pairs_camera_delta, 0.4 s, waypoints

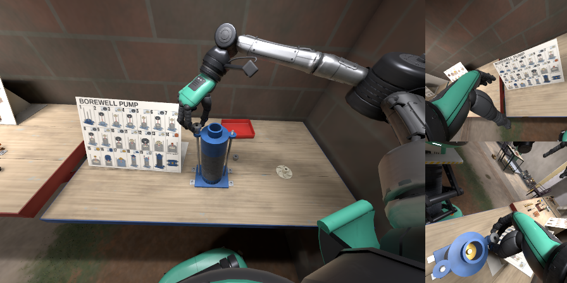R -47 -48 422, -3 69 72, -81 40 -42, 19, tips 15 29 124, 24 63 125, 5 63 124, -10 43 56, -22 42 51. L -364 -76 188, -4 69 72, 34 69 -64, 96, tips 15 12 123, 21 -106 124, 4 -106 125, -13 -107 122, -28 -104 102. Base. Head -20 40. Camera 1307, 4 -69 -72

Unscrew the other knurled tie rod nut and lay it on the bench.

R: position x=-1 y=-1 z=-1 rotation rx=+1.6 ry=-37.9 rz=-39.4 grip=-15 thumb thumb_x=+3 thumb_y=+27 thumb_z=-10 index index_x=-2 index_y=-13 index_z=-4 middle middle_x=+0 middle_y=-12 middle_z=-5 ring ring_x=+0 ring_y=+0 ring_z=+0 little little_x=+0 little_y=+0 little_z=+0 | L: position x=+0 y=+0 z=+0 rotation rx=+0.0 ry=+0.1 rz=+0.0 | base forward=+0 left=+0 turn_left=+0.0
